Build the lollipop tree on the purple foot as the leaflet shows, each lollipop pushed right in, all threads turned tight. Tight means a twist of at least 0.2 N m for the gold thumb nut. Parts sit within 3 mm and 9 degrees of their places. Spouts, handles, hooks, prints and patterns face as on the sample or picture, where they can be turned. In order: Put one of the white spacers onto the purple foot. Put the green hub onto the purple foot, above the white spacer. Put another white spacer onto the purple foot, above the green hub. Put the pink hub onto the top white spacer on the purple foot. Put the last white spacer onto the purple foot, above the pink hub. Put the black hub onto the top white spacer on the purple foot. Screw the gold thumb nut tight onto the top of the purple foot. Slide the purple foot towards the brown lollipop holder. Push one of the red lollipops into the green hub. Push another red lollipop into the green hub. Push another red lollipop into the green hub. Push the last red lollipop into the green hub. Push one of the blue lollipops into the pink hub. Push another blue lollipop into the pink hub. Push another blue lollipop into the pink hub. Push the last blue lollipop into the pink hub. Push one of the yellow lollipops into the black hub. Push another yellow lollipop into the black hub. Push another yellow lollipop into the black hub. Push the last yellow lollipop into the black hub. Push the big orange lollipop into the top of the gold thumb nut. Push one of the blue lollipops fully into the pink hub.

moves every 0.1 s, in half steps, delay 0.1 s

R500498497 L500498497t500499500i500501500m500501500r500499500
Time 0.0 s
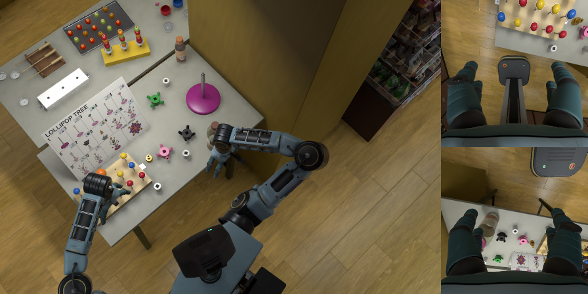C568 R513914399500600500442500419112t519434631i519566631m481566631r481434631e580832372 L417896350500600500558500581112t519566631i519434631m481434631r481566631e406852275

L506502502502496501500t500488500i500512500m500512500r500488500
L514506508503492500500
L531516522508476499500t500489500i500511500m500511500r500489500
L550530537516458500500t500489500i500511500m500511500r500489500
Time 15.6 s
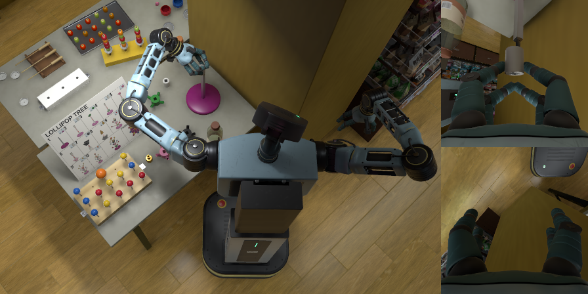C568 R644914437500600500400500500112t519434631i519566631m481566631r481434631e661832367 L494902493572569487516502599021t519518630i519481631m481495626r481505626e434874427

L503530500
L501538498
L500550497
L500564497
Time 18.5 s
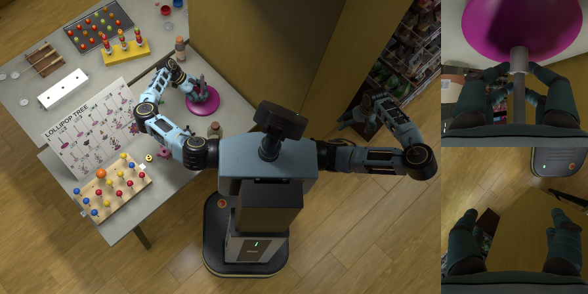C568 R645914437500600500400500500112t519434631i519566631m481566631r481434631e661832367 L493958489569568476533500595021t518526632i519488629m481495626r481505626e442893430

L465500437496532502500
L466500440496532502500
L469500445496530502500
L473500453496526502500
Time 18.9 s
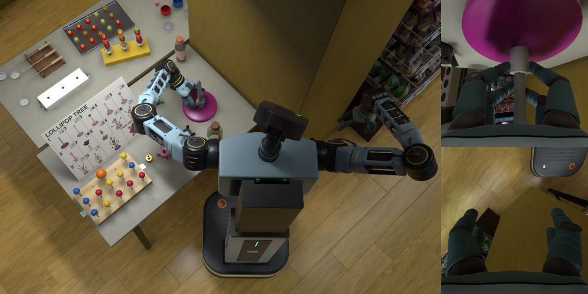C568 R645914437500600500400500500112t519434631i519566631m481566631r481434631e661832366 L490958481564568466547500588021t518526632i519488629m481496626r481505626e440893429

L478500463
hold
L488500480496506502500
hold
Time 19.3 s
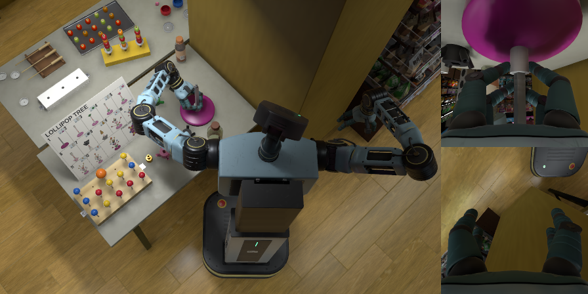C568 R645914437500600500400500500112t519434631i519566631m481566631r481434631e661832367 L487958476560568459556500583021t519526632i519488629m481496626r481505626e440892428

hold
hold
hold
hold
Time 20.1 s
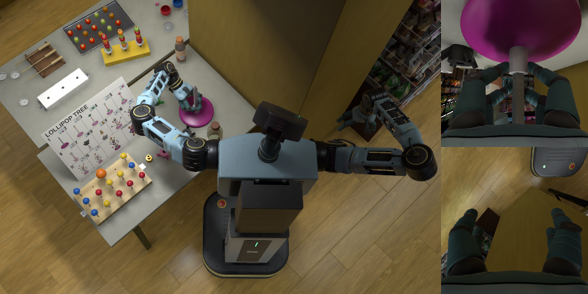C568 R645914437500600500400500500112t519434631i519566631m481566631r481434631e661832367 L486958475560568458557501582021t518524631i519487630m481496626r481505626e440893428

L502500501t500469487i500534477m500524483r500475483
L508500506t500488497i500515494m500510495r500490495
Lt500501500i500499500m500499500r500501500
L508498506t500504500i500498500m500497500r500503500
Lt500506500i500498499m500496500r500504500
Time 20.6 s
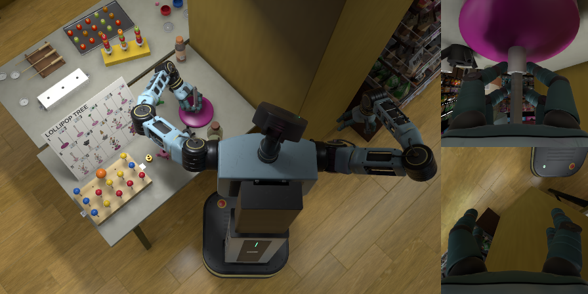C568 R644914437500600500400500500112t519434631i519566631m481566631r481434631e661832367 L487958475559568457557502582024t518524631i519483631m481494627r481506627e441893429

Lt500511500i500488500m500482503r500517503
Lt500505500i500487500m500481504r500519504
L498498499t500501500i500487500m500482504r500517504
L490492503i500495500m500489502r500511502
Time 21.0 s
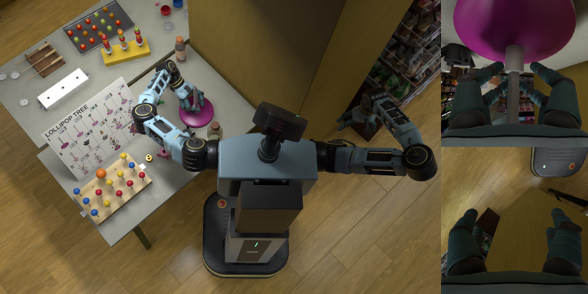C568 R645914437500600500400500500112t519434631i519566631m481566631r481434631e661832367 L488958476559568457557502582043t518533631i519473631m481481629r481519629e441893430

L483480509i500499500
L464460523i500502500
L447440535500502500500t500505500i500496500m500493500r500507500
L431422545505508504500
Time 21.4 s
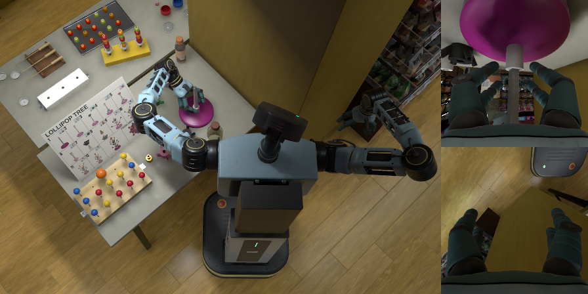C568 R645914437500600500400500500112t519434631i519566631m481566631r481434631e661832367 L485956478559568457557502582047t518531631i519468631m481471631r481529631e441892430

L425414551511520506500
L427420547521542509500m500497500
L435432538531562512500
L441448530535580514500r500501500
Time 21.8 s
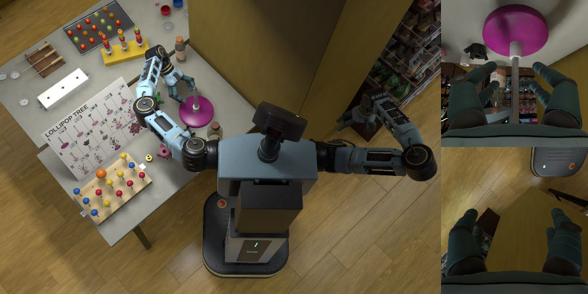C568 R644914437500600500400500500112t519434631i519566631m481566631r481434631e661832367 L474944485554572456564499577055t518536631i519464631m481465631r481535631e444887435

L446462524535590517500
L448474518530596516500
L451482515525598517500e520464523
L451492510518600516500
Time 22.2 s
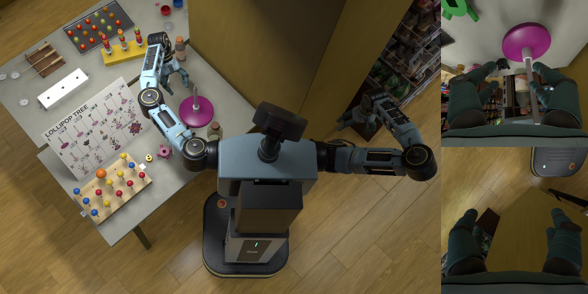C568 R645914437500600500400500500112t519434631i519566631m481566631r481434631e661832367 L465938490528583452591494542056t518536631i519464631m481464631r481535631e448881440

L451498507512602517500
L452506503505602516500
L453512501498602516500
L453520499491600518500
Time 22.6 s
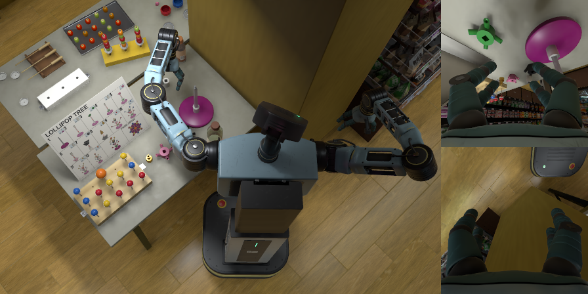C568 R645914437500600500400500500112t519434631i519566631m481566631r481434631e661832367 L456937491494588453599501489056t518536631i519464631m481464631r481535631e450877442

L454526497484598520500
L455534493478596521500
L458542492473592522500
L462548490471584521500
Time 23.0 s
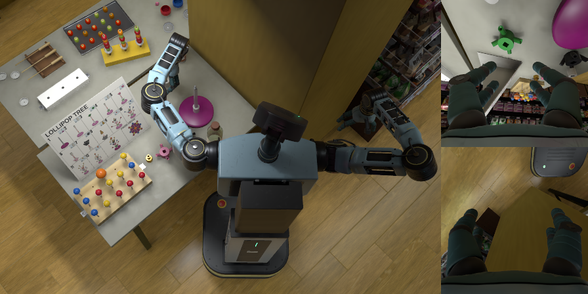C568 R645914437500600500400500500112t519434631i519566631m481566631r481434631e661832367 L448941491462583459579507440056t518536631i519464631m481464631r481536631e450876442

L466550489471572521500
L475546490476554517500
L482538491483536512500
L489524494489520507500
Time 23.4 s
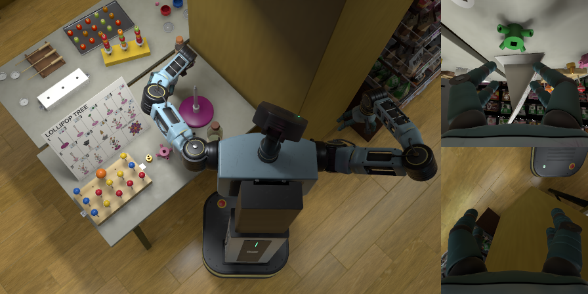C568 R645914437500600500400500500112t519434631i519566631m481566631r481434631e661832367 L442948490438572468548503412056t518536631i519464631m481464631r481536631e450879442

hold
hold
hold
hold
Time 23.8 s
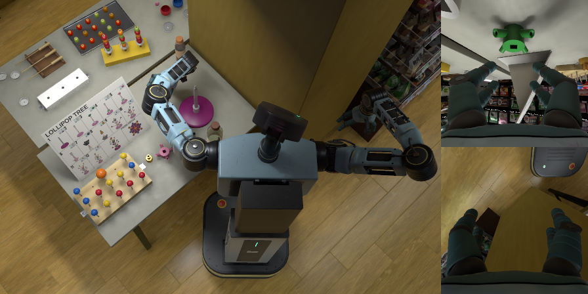C568 R645914437500600500400500500112t519434631i519566631m481566631r481434631e661832367 L441951490433568471540500408056t518536631i519464631m481464631r481536631e451880442

L497512498
L492528497
L487550495
L482564494500502500500
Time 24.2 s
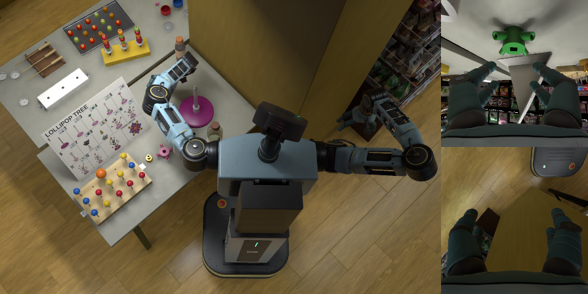C568 R645914437500600500400500500112t519434631i519566631m481566631r481434631e661832367 L440954490433568471540500408056t518536631i519464631m481464631r481536631e451881442

L481564495
L484554495t500494500i500506500m500506500r500494500
L488536496t500488500i500512500m500512500r500488500
Lt500488500i500512500m500512500r500488500
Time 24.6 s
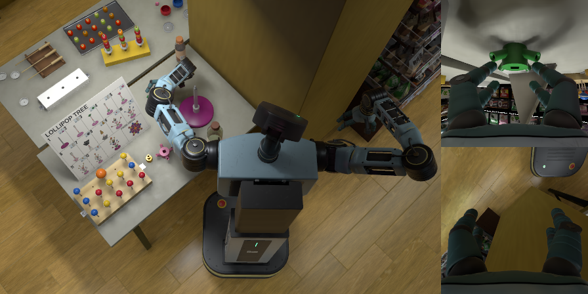C568 R645914437500600500400500500112t519434631i519566631m481566631r481434631e661832367 L438963489433568471539500408050t518533631i519466631m481467631r481533631e454886443

Lt500488500i500512500m500512500r500488500
Lt500502500i500499500m500512500r500488500
Lt500493498i500511498m500508498r500492498
Lt500480492i500531488m500523489r500477489
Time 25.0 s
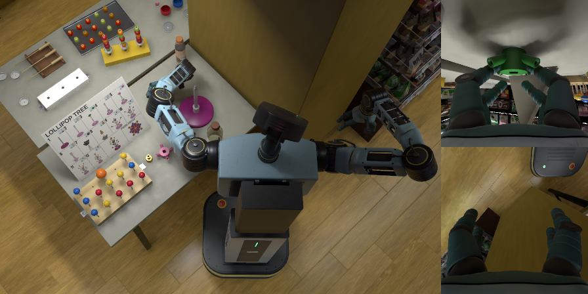C568 R645914437500600500400500500112t519434631i519566631m481566631r481434631e661832367 L437965489433568471539500408039t518527632i519471632m481481631r481519631e454887443

Lt500469486i500545476m500535477r500465477
L500498497t500467484i500548471m500534476r500466476
L500486497t501466483i500550469m500526481r500474481
L501470498503498500500t501467484
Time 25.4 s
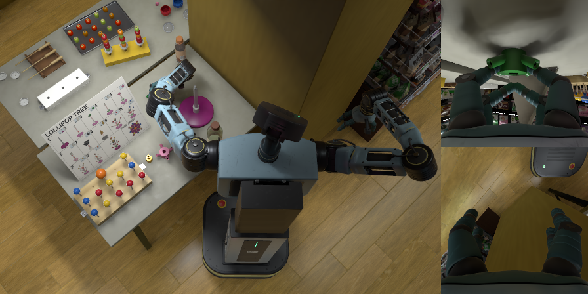C568 R645914437500600500400500500112t519434631i519566631m481566631r481434631e661832367 L437965489433568471539500408034t518524630i519473631m481495624r481505624e454887443

L504438498515488497500
L508412496531474493500
L518392494551456489500
L526386490565440485500
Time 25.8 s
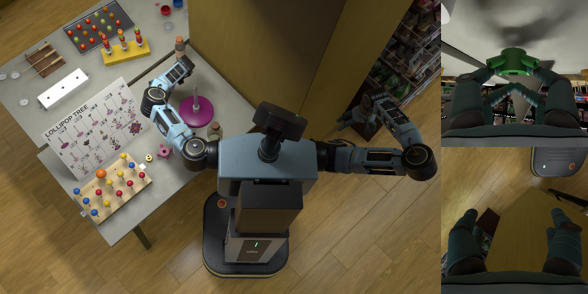C568 R645914437500600500400500500112t519434631i519566631m481566631r481434631e661832367 L438956489436572473546507411034t519524630i519473631m481495624r481505625e450883441

L533390487573428481500
L537398488574418477500
L537408488571412474500
L537416488566408470500
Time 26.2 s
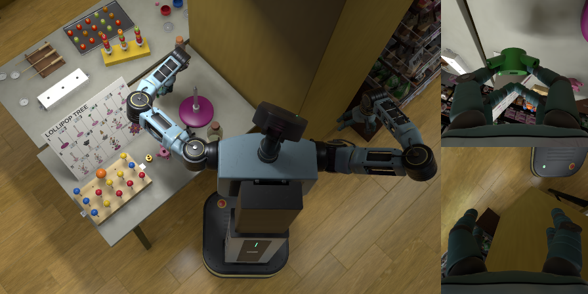C568 R645914437500600500400500500112t519434631i519566631m481566631r481434631e661832367 L444940488453586483575530442034t519524630i519473631m481495624r481505625e438874432

L538422487560406468500
L540426488554404463500
L540430488548402461500
L540434488542400456500
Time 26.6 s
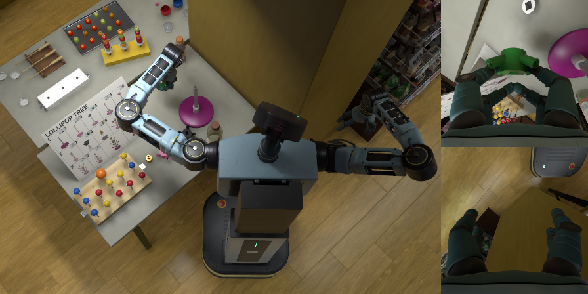C568 R645914437500600500400500500112t519434631i519566631m481566631r481434631e661832367 L450928486474596495597526495034t519524630i519473631m481495624r481505625e430871422

L540436488536398454500
L541438486529398449500
L541438486523398447500
L544438486519400444500
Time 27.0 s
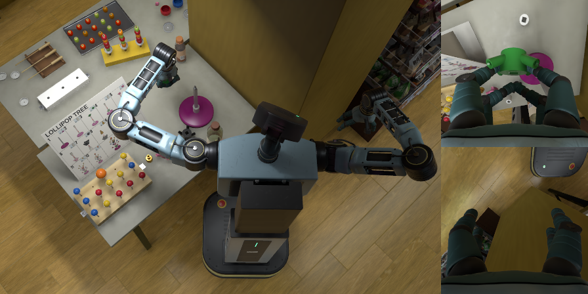C568 R644914437500600500400500500112t519434631i519566631m481566631r481434631e661832367 L457918485498600507587498549034t519523630i519473631m481495624r481505625e426870413

L545440487511402440500t499467485i501550468
L548440487506402437500
L551442487499404433500
L554440486493406431500
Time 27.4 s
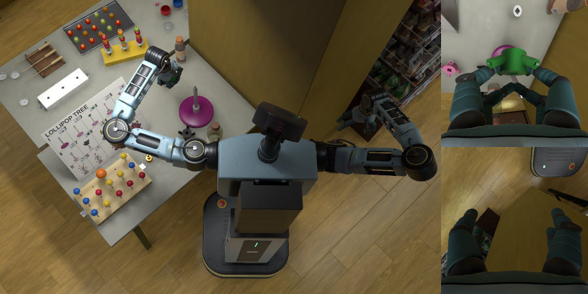C568 R644914437500600500400500500112t519434631i519566631m481566631r481434631e662832367 L464909483522596519546472584034t518523630i519473631m481495624r481505625e423869404

L559440483485410428500i501550468
L565442482481412427500i501550468
L573446481477420426500i501550469
L579458480474426429500i501550468
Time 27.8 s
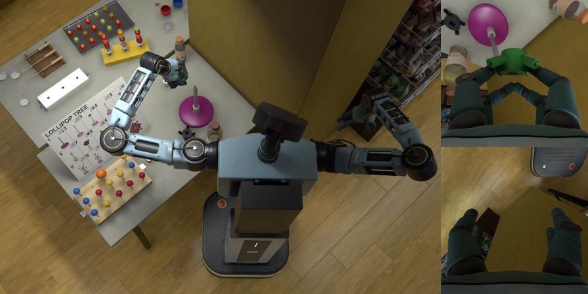C568 R644914437500600500400500500112t519434631i519566631m481566631r481434631e662832367 L474900481544585530490472595034t518523630i519473631m481495624r481505625e421868396

L574488484475440435500i501550468
L562520485477452444500i501550468
L541540489482468461500i501550468
L521542493488480476500i501550468
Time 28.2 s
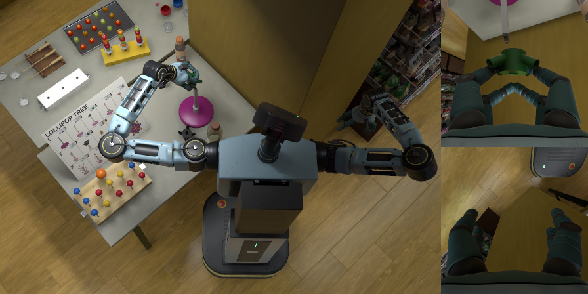C568 R645914437500600500400500500112t519434631i519566631m481566631r481434631e662832367 L486899479560571537452495588034t518523630i519473631m481495624r481505625e420868390

L508530496i501550468
L502518497i501550468
Li501550468
Li501550468
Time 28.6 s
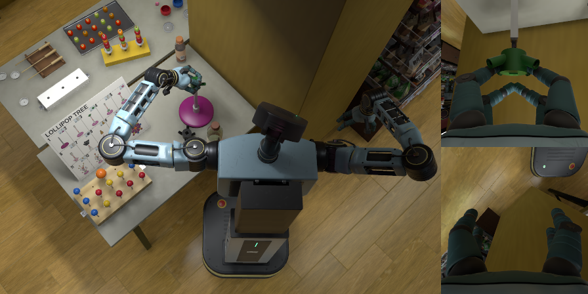C568 R644914437500600500400500500112t519434631i519566631m481566631r481434631e662832367 L487903479562568538448500585034t518523630i519473631m481495624r481505625e420869389

Li501550468
Li501550468
Li501550468
L497502498500504497500i501550468
L496508499498506496500i501550468
L494518498498508496500i501550468
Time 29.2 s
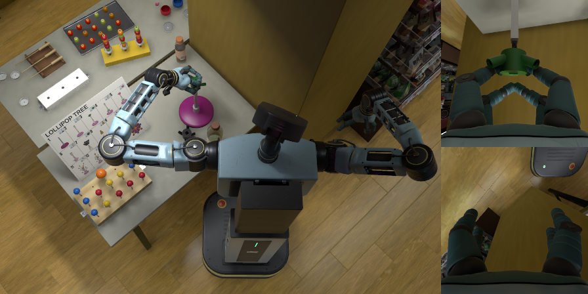C568 R644914437500600500400500500112t519434631i519566631m481566631r481434631e662832367 L487903479563568538448500586034t518523630i519473631m481495625r481505625e420869389

L497526498i501550468
L497534498i501550468
L500540497i501550468
L500552497i501550468
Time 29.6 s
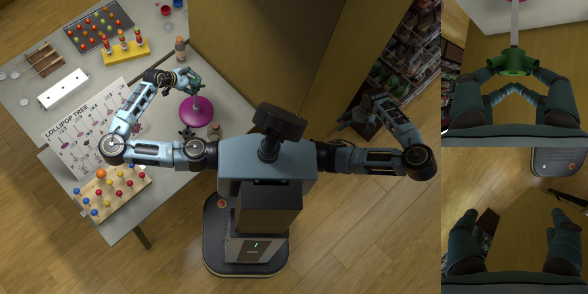C568 R644914437500600500400500500112t519434631i519566631m481566631r481434631e662832367 L487907479565568535451502587034t518523630i519473631m481495624r481505625e420869389

L500566497t500468486i501550468
L500582497i501550468
L500594497i501550467
L500600497i501550467
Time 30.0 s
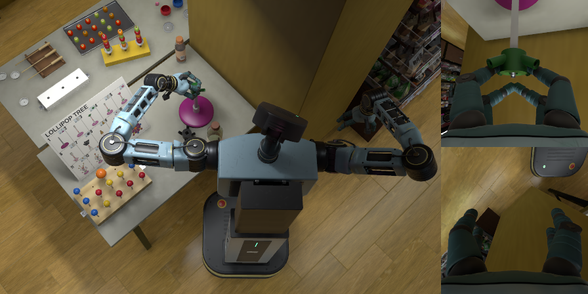C568 R645914437500600500400500500112t519434631i519566631m481566631r481434631e662832367 L487916479565567535452502587034t518524630i519473631m481495624r481505625e420870390

L500604497500498500500i501550467
L500604497i501550467
L500604497i501550467
L500598497i501550467
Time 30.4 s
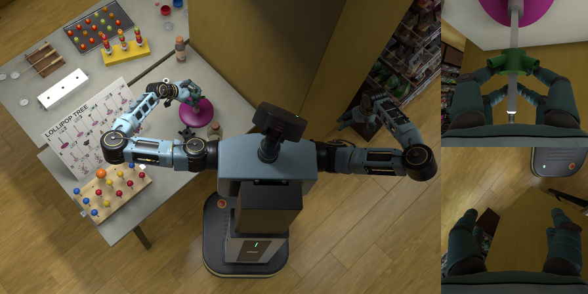C568 R644914437500600500400500500112t519434631i519566631m481566631r481434631e662832367 L487932479565567535451502587034t518524630i519473631m481495625r481505625e421872393

L500588497i501550467
L500568497i501550467
L500550497t500475490i501541478m500520487r500480487
L500528497t500491498i501516496m500507497r500493497
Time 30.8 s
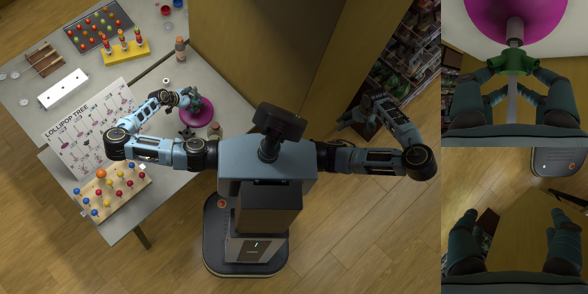C568 R644914437500600500400500500112t519434631i519566631m481566631r481434631e662832367 L487948479565567535451502587034t518524630i519473631m481495625r481505625e422876398

Lt500501500i500499500m500499500r500501500
Lt500503500i500497500m500497500r500503500
Lt500505500i500495500m500496500r500504500
Lt500513500i500488499m500479504r500521504
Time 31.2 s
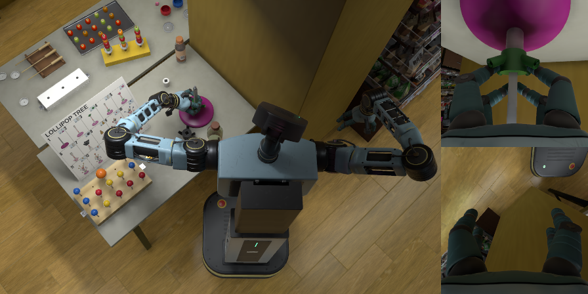C568 R644914437500600500400500500112t519434631i519566631m481566631r481434631e662832367 L487950479565567535451502587039t518526631i519471631m481493625r481507625e422877399

Lt500511500i500490499m500476505r500524505
Lt500505500i500497499m500478504r500522504
Li500501500m500487502r500513502
L500496497m500493501r500507501
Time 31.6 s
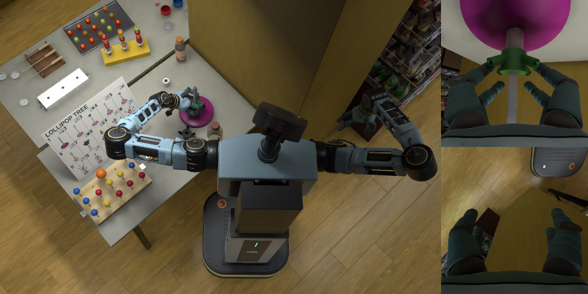C568 R645914437500600500400500500112t519434631i519566631m481566631r481434631e662832367 L487950479565567535451502587059t518537631i519462631m481472630r481528630e422877399

L492490494m500496501r500504501
L484480488
L464460477
L450442466t500495500i500505500m500505500r500495500
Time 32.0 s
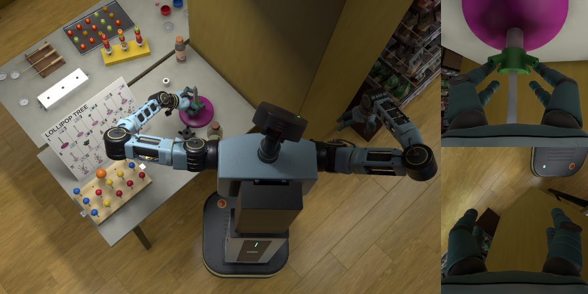C568 R644914437500600500400500500112t519434631i519566631m481566631r481434631e662832367 L486949478565567535451502587056t518536631i519464631m481465631r481535631e422876397

L436430458
L434426451502506501500t500495500i500505500m500505500
L441440439501520506500i500505500m500505499r500495499
L456458423499540512500t500489498i500518496m500517496r500482496e501480447
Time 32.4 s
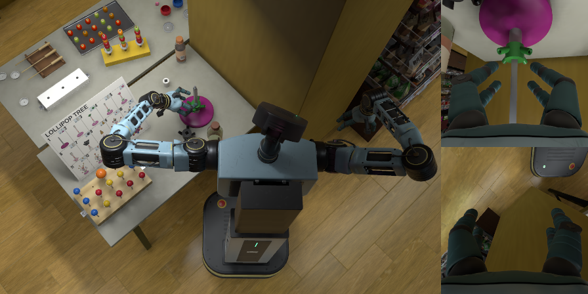C568 R644914437500600500400500500112t519434631i519566631m481566631r481434631e662832367 L477940473565568535451502587047t518531631i519468631m481469631r481531631e420870387

L473480411498562516500t500496500i500506499m500506499r500494499e501490466
L487496403498578519500t500501501i500498501m500497501r500504501e501500488
L495508402498588516500r500509502
L503516406496594512500
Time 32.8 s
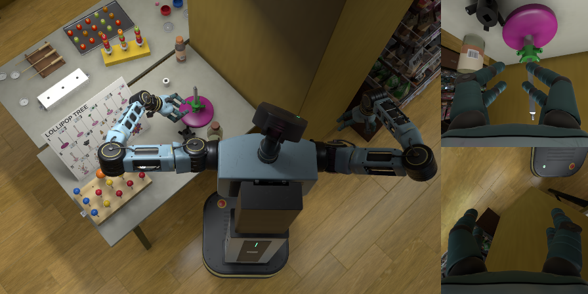C568 R644914437500600500400500500112t519434631i519566631m481566631r481434631e662832367 L471935460566573518475499597034t518526630i519476630m481477630r481523630e421867380

L506522411495598506500
L508528412494598501500
L511534412494598495500m500499500
L512540410492594491500
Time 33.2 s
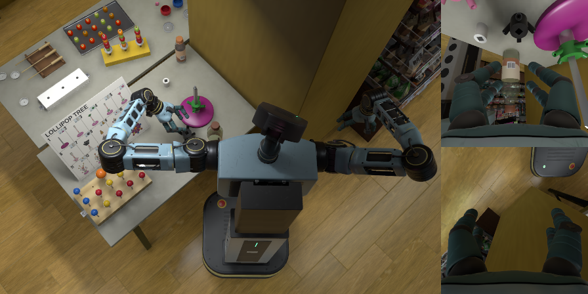C568 R644914437500600500400500500112t519434631i519566631m481566631r481434631e662832367 L472938445563576484524500597042t518529631i519471631m481471631r481529631e420869384

L514546414491586488500
L514550420491574485500
L514548440493556487500
L510540457495536491500
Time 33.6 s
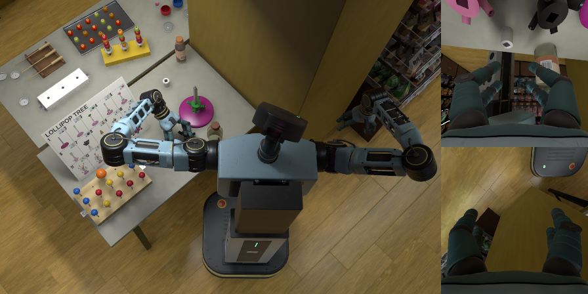C568 R644914437500600500400500500112t519434631i519566631m481566631r481434631e662832367 L473945431552572454565501576042t518529631i519471631m481471631r481529631e421873392

L507528475497520495500
hold
hold
hold
